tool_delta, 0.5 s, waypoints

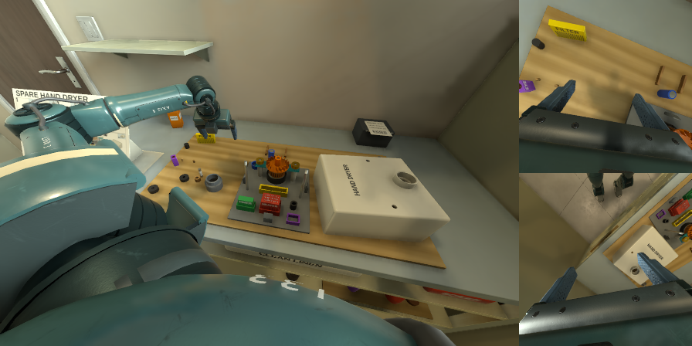R 347 50 92, 0 100 0, -74 0 67, 110. L -149 343 576, 3 90 44, 100 0 -7, 103. Base. Head 42 43. Camera 484, 0 68 73, 100 0 0

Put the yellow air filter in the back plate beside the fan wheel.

L609378611504507493500 B500500500 E500500
